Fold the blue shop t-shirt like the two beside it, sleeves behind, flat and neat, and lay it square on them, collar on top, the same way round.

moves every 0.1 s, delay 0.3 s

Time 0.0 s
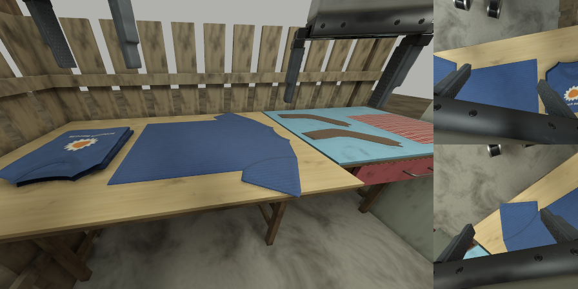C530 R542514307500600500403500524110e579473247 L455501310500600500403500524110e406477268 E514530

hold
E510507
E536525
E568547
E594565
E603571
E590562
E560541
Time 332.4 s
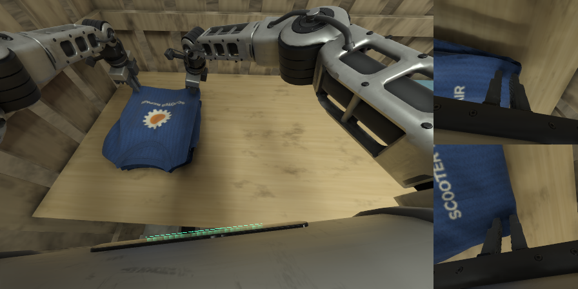C557 R474596380481592534509467594015e535528313 L415597383497597524506476597014e415531299 E494557

R500505500 L500506500
R499506500 L501506500
R500506500 L500506500
R500506499 L500506500
R500506499 L500506501
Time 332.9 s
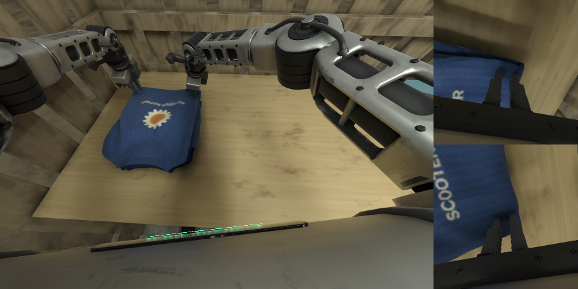C557 R474600380481592534508467594015e534530313 L415600383497597524506476597014e416533299 E494557

R500508500 L500506500
R500500500 L500500500
hold
hold
hold
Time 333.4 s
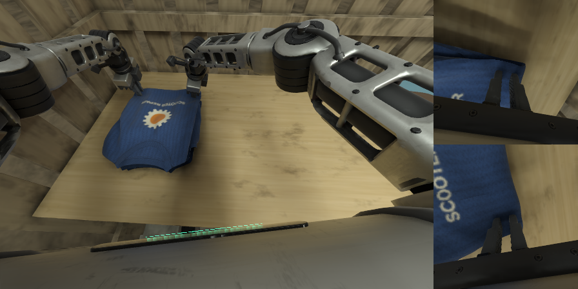C557 R474601380481592535509466594014e534531313 L415602383497597524505476597014e417534300 E494557

hold
hold
R500491499 L500490500
R499481499 L500479499
R499475498 L499474498
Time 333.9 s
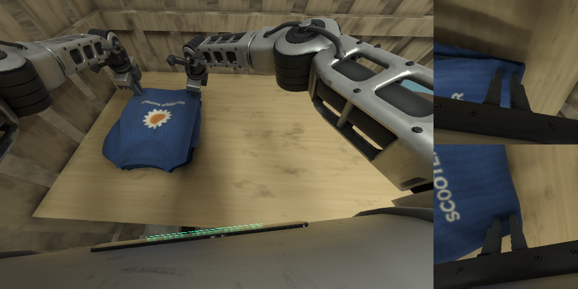C557 R474601380481592534508467594014e534531313 L415601383497597524506476597014e417533299 E494557

R500476497 L499475497
R501481496498500499500 L499480497499499500500
R502486494496499499500 L499485495497499501500
R502489492495500498500 L497489491496500502500
R504490489495500497500 L495490488496500503500
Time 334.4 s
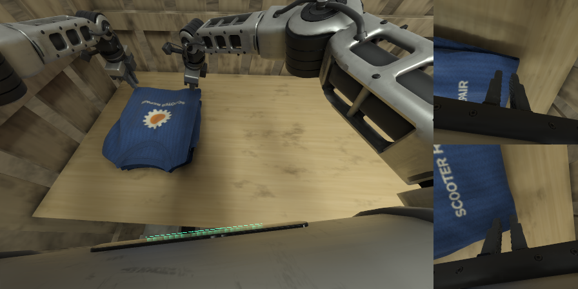C557 R474590379482592533508468594015e537523314 L415590382496597523505477597014e412526298 E494557

R506491486495500497500 L492491484495499503500
R508492483495500497500 L491492482495500503500
R509494482495500497500 L490494480495500503500
R508495481495500497500 L490495479496500503500
R509497480495500498500 L490496479496499502500
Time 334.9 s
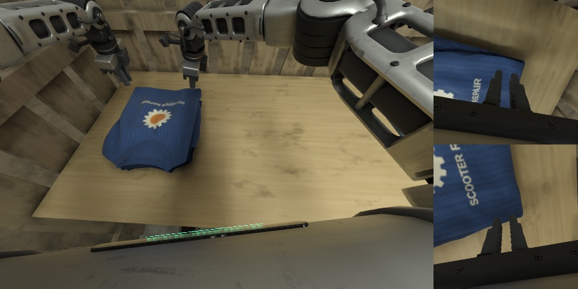C557 R476584372486596525507476597015e539519314 L412584375491598515505485599014e407521295 E494557

R509497480496500498500 L489497479496499502500
R509499482496500498500 L490499480496500502500
R508499484496500498500 L491500482497500502500
R505500490 L495500490
L498500496499500500500
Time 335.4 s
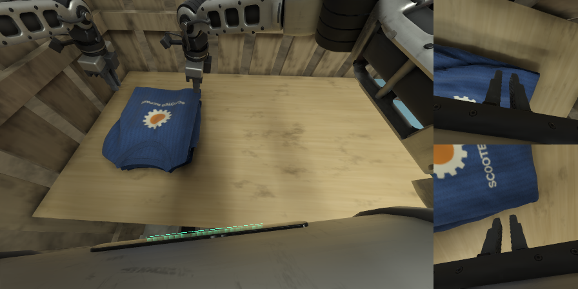C557 R481583362490598517506483598015e546514314 L406582363487599508505493600014e399518289 E494557

hold
hold
R501500496499500499540 L499500495500500500540
R502501492499500499540 L497501489500500501540
R504501490499500499540 L494501485499500501540
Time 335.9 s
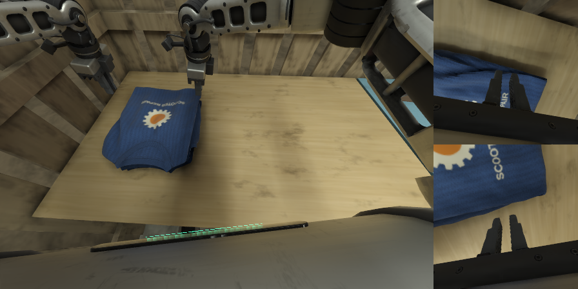C557 R482582359491598515506485599015e548513314 L405582360486599506505494600014e397517287 E494557

R505501489498500499518 L494501483499500501528
R505502487497500499500 L493502481499499501500
R505504486497500498500 L493503479499500502500
R505506485497500498500 L492504478499500502500
R505507484497500498500 L492506477499500502500
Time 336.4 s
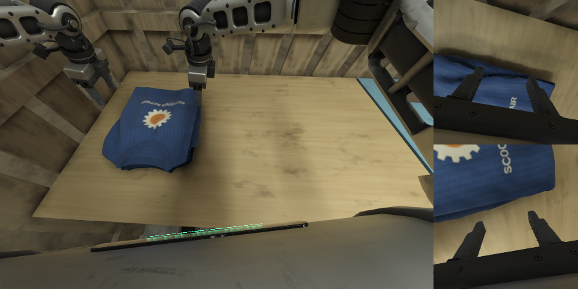C557 R484583353493599512505489599072e550512314 L402583352484599505505495600072e390516281 E494557

R505508485497500498500 L492508478499500502500
R505510486496500498500 L493509479498500502500
R504512486496500498500 L494510481498499502500e493499490
R503512487496500498500 L495511483499499502500
R502512489497500498500e497501500 L496512485499500502500
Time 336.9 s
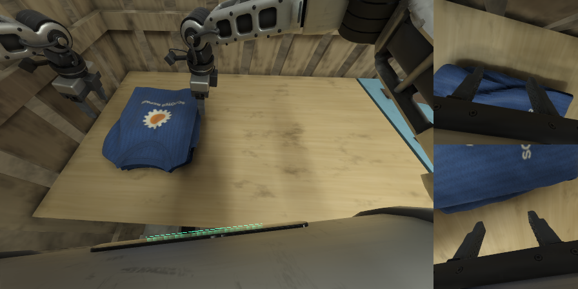C557 R487587346496600507505493600072e552512314 L398586342481598504505497600072e384516275 E494557

R501514491497500498500 L497513487498500502500
R501515493 L498515489
R500517494 L499516492500500501500
R500520495 L499518493500500501500
R499521496499500500500 L499520495
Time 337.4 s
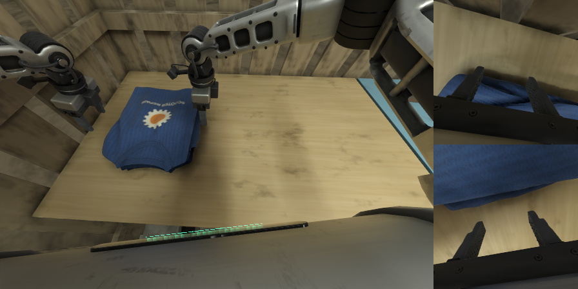C557 R488594340500600500505500600072e551515315 L396593333477597501504500600072e380518269 E494557

R499521497 L500521496
R500519498 L500521497
R500517499 L500518498
R499514500 L500515499
R500508500 L500509500
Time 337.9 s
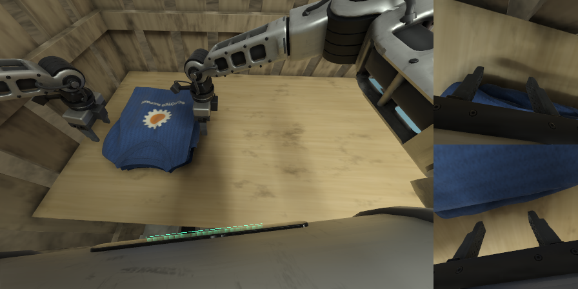C557 R488605338500600500505500600072e550521315 L396604330476597501505500600072e380522270 E494557

hold
hold
hold
R499500500 L502499500
R498500500 L503499499
R497500500 L503500500
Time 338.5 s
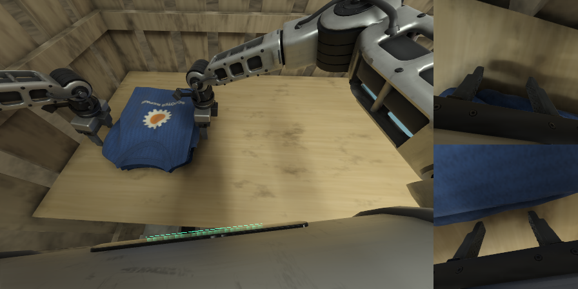C557 R488609338500600500505500600072e549523315 L396608330476597501504500600072e381523271 E494557

R497500500 L503500500
R497500500501500500500 L504500499
R497500500 L505500499500501500500
R496499500 L505500499
R496499500 L504500498
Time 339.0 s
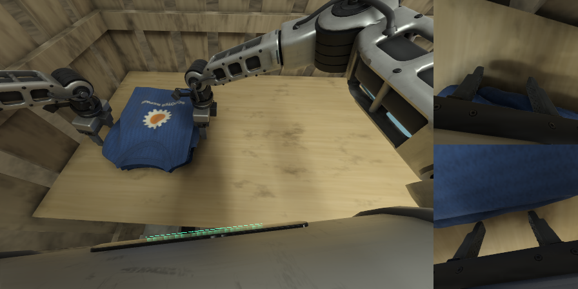C557 R487609338500600500505500600072e548523315 L397608330476597501505500600072e381523271 E494557

R497500500 L504499498
R497500500 L504499498
R496499499 L505499497
R496498499 L505500497
R497498500 L504499497
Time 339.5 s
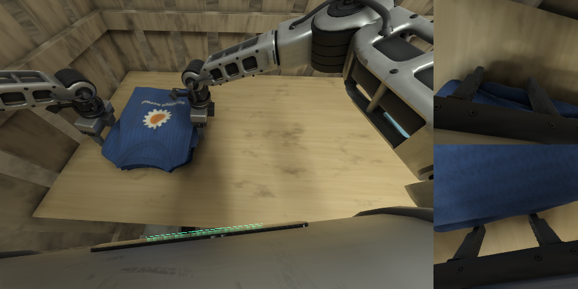C557 R485609338500600501505499600072e547523315 L399608329476597501505500600072e381523271 E494557

R497498500 L504499496
R497498500 L504499496
R497498500 L504499497
R498499500 L503499497e501495501
R498499500 L503499496e501496501
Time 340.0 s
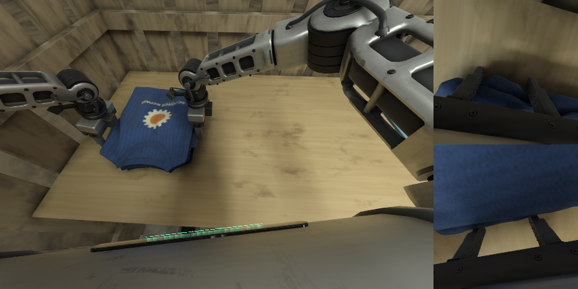C557 R483608337500600500505500600072e545523315 L402607327476597501505500600072e381523271 E494557

R498498500 L503500496
R498498500 L502500497
hold
L501500499
hold
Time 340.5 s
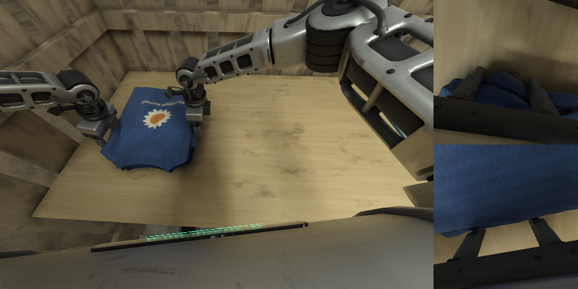C557 R482607337500600501505499600072e544523315 L404607325476597501505500600072e381522271 E494557

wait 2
R501500500 L498500500
R502500500 L496500500
R504500500 L494500500
R505500500 L493500501
R506500500 L492499501
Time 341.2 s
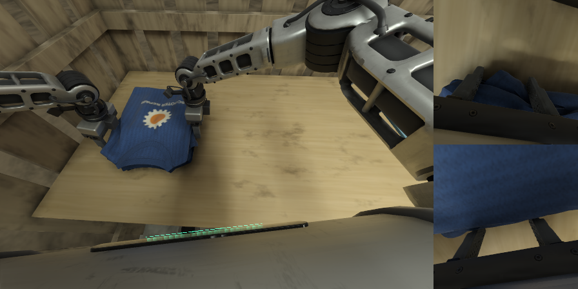C557 R482607337500600500505500600072e544523315 L403607325476597501505500600072e380522270 E494557

R506500500 L492499500
R505500499 L492500500
R505500499 L492500501
R506500500499500500500 L492500501
R505500500 L493500500
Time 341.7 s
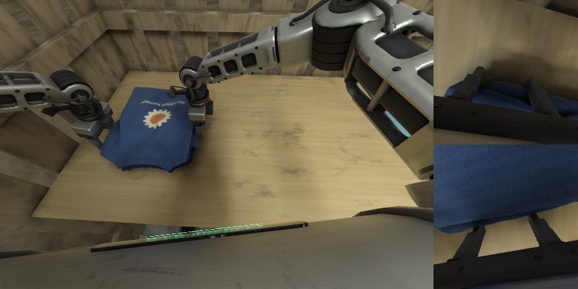C557 R485607337500600501505499600072e547522315 L399607325476597501505500600072e379522268 E494557

R504500499 L495500500
L496499500
R502499499
R501498498 L499498501
R501496495 L500496501
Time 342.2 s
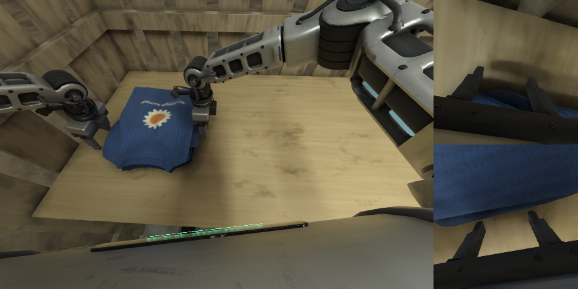C557 R487607337500600500505500600072e549522315 L396607325476597501505500600072e378522267 E494557

R500494493 L500494500
R500493491 L500493500
R500492489 L501492500
R500491489 L501491500
R500491488 L500491500
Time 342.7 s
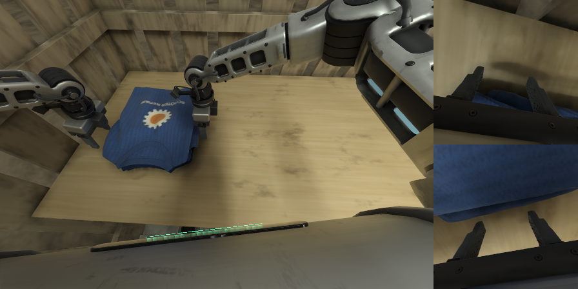C557 R488605335500600500505500600072e551520315 L395605325476597501505500600072e378521266 E494557

R499491488 L499491501
R499491489 L500491501
R500492490 L500492501
R500492491 L500493500
R499493492 L500494500
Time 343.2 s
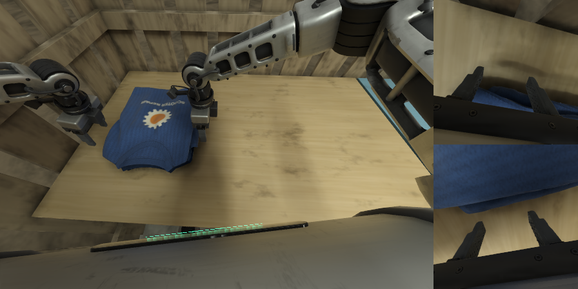C557 R488600328500600500505500600072e552515315 L396600326476597501505500600072e378520265 E494557

R499495493 L500495500
R500497496e499494499
L500499500
hold
hold
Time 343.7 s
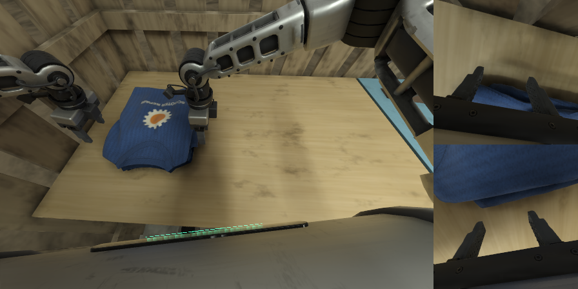C557 R487597324500600500505500600072e553512314 L396596326476597501505500600072e377519265 E494557

R499495500500500500538 L503495500500500500538
R498488500 L505488501500500499500
R497483500 L507483501500500498500
R496481500 L508481501
R495478500 L509479501500500498500
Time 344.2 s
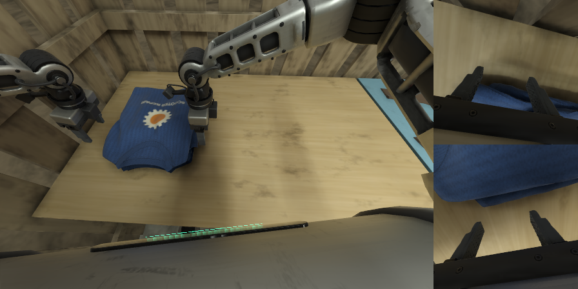C557 R487595324500600500505500600107e553511314 L396595326476597501505500600101e378518264 E494557

R493476500 L510476501500500498500e501489499
R493474501 L510474501499500498500
R492474501 L511474502499500498500
R490474501 L511474502500499497500
R488474500 L510474501500499496500
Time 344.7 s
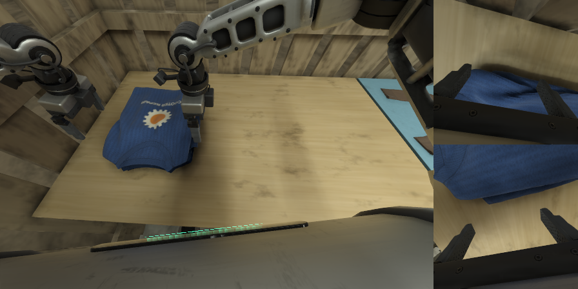C557 R484584324500600500505500600110e552505313 L401584326480598501505500600110e378514264 E494557

R487474501500500501500 L510474501500500494500
R486475502500500502500 L511475502500500493500
R484475502 L510476502499500494500
R483476501500500501500 L510477502499500494500
R483478501500500501500 L509478502500500494500
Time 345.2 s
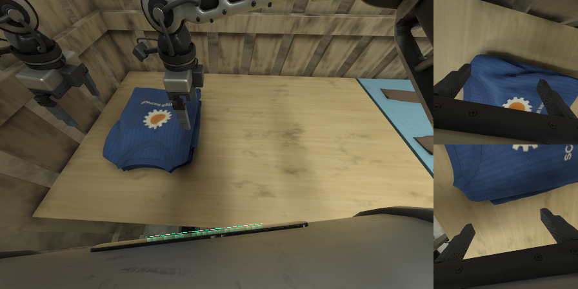C557 R478569324499600500505500600110e548500311 L407569327488599501505500600110e379510264 E494557

R483480502501500501500 L508479502500500494500
R483482502501500501500 L507482502500500495500
R483485503500500502500 L506484501499500495500e502493500
R485487503 L506486501500500495500
R486489502 L505488502500500496500
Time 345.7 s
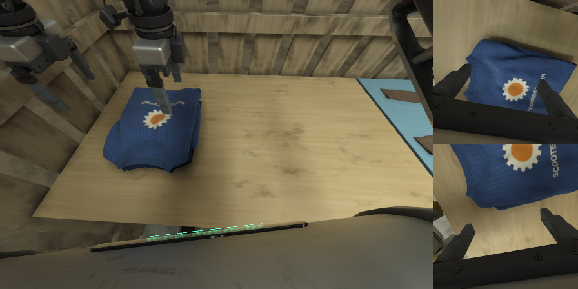C557 R469557325497600500505500600110e540497308 L412557328499600500505500600110e380507264 E494557

R487490501 L503491501500500497500
R490492501500500501500 L503492501500500497500
R495496501
hold
hold
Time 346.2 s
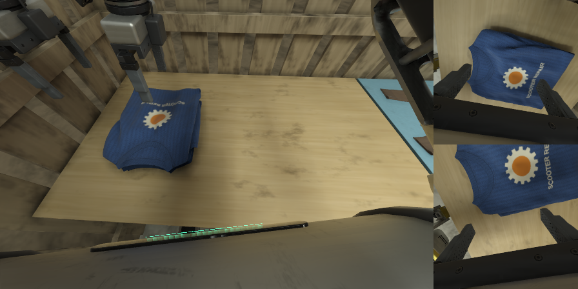C557 R461551326495600500505500600110e533496306 L414551329506600500505500600110e380505264 E494557

hold
R500506501500500500460 L500506501500500501460
R500512502500500500460 L500512502500500501460
R501517503500500499473 L501517504500500501470
R501520504 L501519505
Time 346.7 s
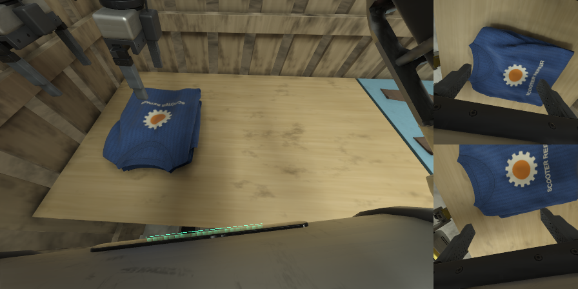C557 R461551327495600500505500600090e533497306 L415551329507600500505500600092e380506265 E494557

R501523504 L501522505
R501526505500500499500 L501525506500500501500
R501528505 L501528507
R501530505501500499500 L501530507500500501500
R502531506e496512503 L501531507500500502500
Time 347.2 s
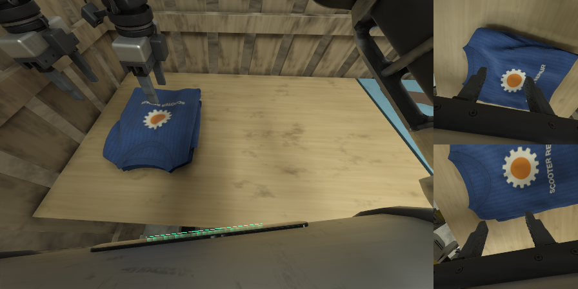C557 R461562329496600500505500600063e532502308 L415562332505600500505500600062e381509267 E494557

R502531506500500499500 L501531507e505507510
R502531506 L501530507500500501500e505506509
R501531506500500499500 L501529507501500501500
R501529505 L502528506501501502500
R501526505500500499500 L501526506
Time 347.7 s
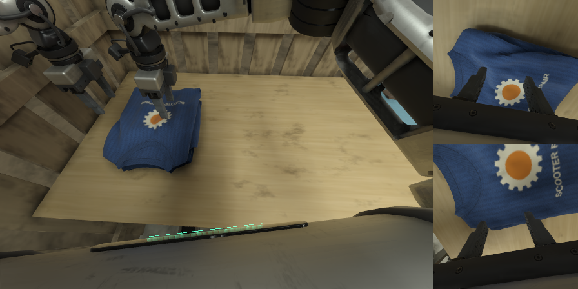C557 R462579332498600500505500600063e531510310 L416578335503600499505501600062e383513272 E494557

R502524505 L501524506500500501500
R501521504 L501521505
R501518503500500499500 L501517504
R501513503 L501513503500500501500
R500507501 L500507501
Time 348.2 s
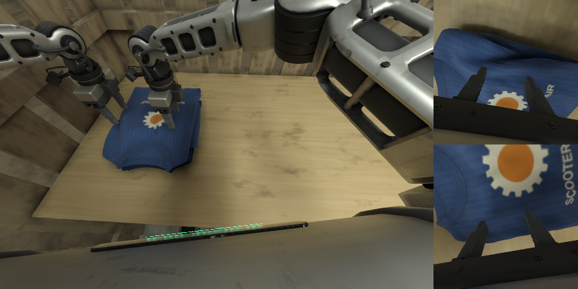C557 R463593334499600500505500600063e528518311 L416592339501600499505501600062e385518276 E494557

R500502500
L500500500
hold
hold
R500502500 L500502500
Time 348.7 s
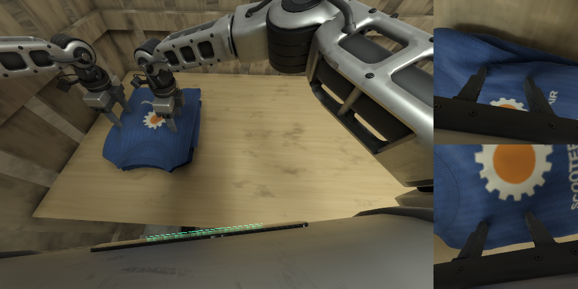C557 R463597335500600500505500600063e528521311 L417596339500600499505501600062e386520278 E494557

R500505500 L500504500
R500506500 L500506501
R500506501 L500506501
R500505501 L500506500
R500505500 L500506499
R500506500 L500506500501500500500
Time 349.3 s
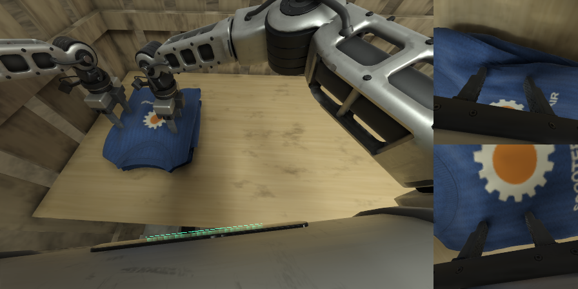C557 R463598335500600500505500600063e527522311 L417598340500600500505501600062e387521278 E494557

R500506500 L500506500
R500506500 L500506500
R500506500 L500506500
R500506500 L500506500
R500506500 L500506500
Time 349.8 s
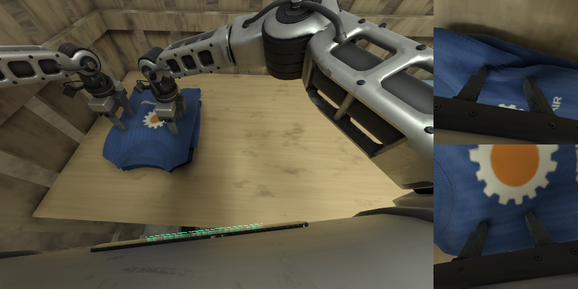C557 R463601335500600500505500600062e527524311 L417601340500600500505500600062e386522278 E494557

R500499500 L500499500
hold
hold
hold
hold
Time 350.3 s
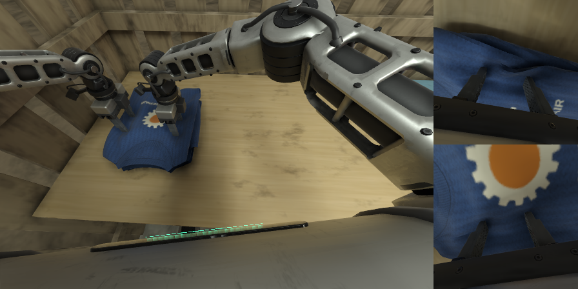C557 R463602335500600501505499600062e527524311 L417602340500600501505499600062e387523278 E494557

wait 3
L499502500
R500501500 L499503500
L500504500
L500504500
R500502500
hold
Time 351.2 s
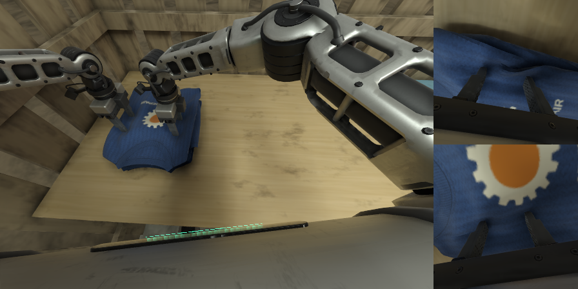C557 R463602335500600500505500600062e527524311 L417602340500600500505500600062e387523279 E494557

hold
hold
R500496500 L500497500
R501490500 L500491500
R501485500 L500486500
R500482500 L500481500
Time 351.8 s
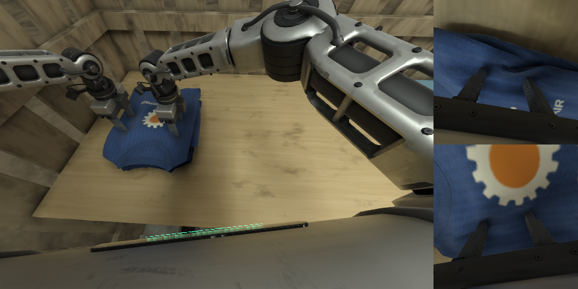C557 R463602335500600500505500600063e527524311 L417602340500600500505500600062e386523278 E494557

R500478500 L499478501500500499500
R500476500 L499476500
R499474498 L499473497
R499473496 L500471495
R498470494 L499470492
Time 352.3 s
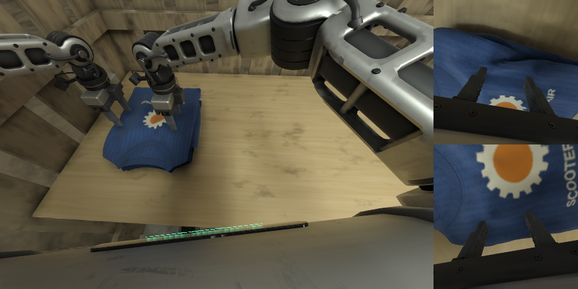C557 R463591335500600500505500600063e529518311 L416591339501600500505500600062e385519276 E494557

R498469493 L498469490
R498469491 L498468489
R498470491 L499469489
R498471492 L499471491499500500500
R499472494500500501500 L499472492499500499500e498488492
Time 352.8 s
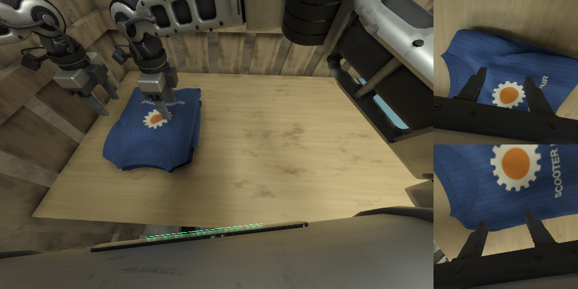C557 R462575332500600500505500600063e530509310 L416575335501600500505499600062e382513271 E494557

R499474495 L500474494499500498500
R499476495500500502500 L501477494500500497500
R498478496 L501479496500500497500
R499480497500500502500 L500481496
R499483497 L500483497499500498500
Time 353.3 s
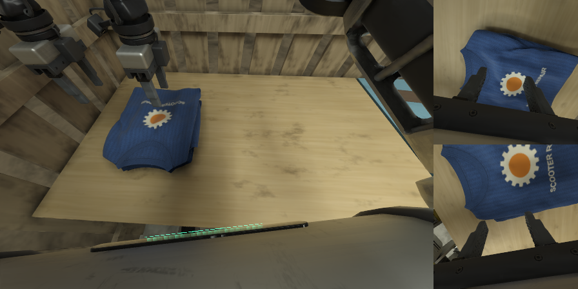C557 R461560328498600500505500600063e532501308 L416560331503600500505500600062e381508267 E494557

R500486498500500501500 L500486497
R499488498500500501500 L500489498500500499500
R499490498500500501500 L500491498500500499500
L500495499500500499500
hold
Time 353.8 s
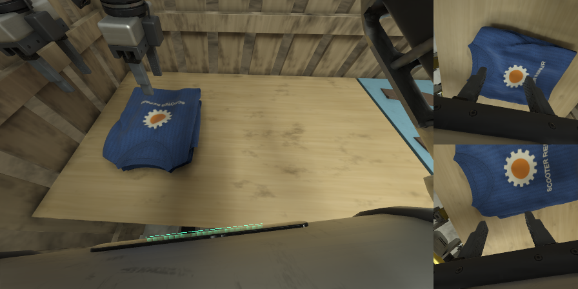C557 R461551327495600501505500600063e533497306 L416551329506600499505500600062e381506265 E494557

R500500500
hold
R501500500500500500540 L501500500500500500540
R504499498500500500540 L503499498500500500540
R509498496500500500539 L506498496500500500530
R514497493 L508497493500500501500
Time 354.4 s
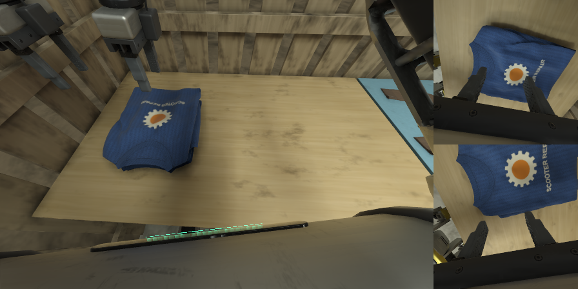C557 R461550326495600500505500600063e533496306 L416550329507600499505500600065e380506265 E494557

R517496491e517490500 L510496492
R520496490500500499500 L513495491500500501500
R522495489 L515495489
R525495488499500499500 L516495488500500501500
R527494487 L517494487
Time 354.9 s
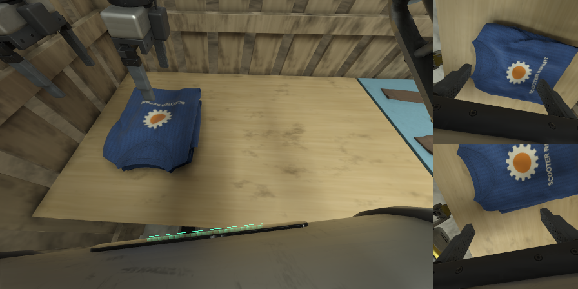C557 R467548323495600501505500600110e542492306 L420549326506600499505500600110e381505264 E494557

R529494486500500499500 L519493486500500501500
R530493485500500499500 L519493485500500501500
R530493485 L519494485500500502500
R530494485499500498500 L519494486e505489501
R529494485 L519493487500500501500
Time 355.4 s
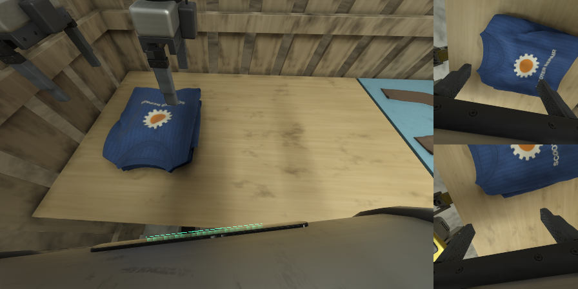C557 R482545316497600501505499600110e557489305 L429545319504600500505500600110e381502264 E494557

R528494486 L518494487500500501500
R526494487500500499500 L517494487
R524495488 L515495489500500501500
R520496490 L513495490
R518496491499500499500e516497492 L511496491
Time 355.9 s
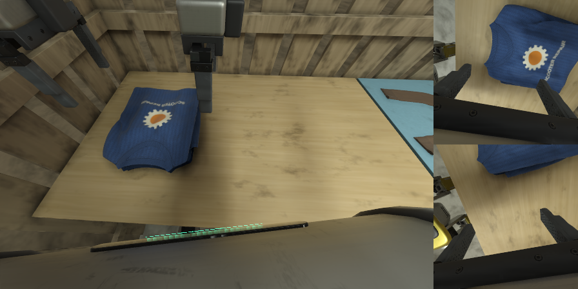C557 R498542308498600500505500600110e572487302 L439542311501600500505500600110e384497265 E494557

R515496493 L509497493
R511498495 L507498495500500501500
R506499497 L504499497
hold
hold
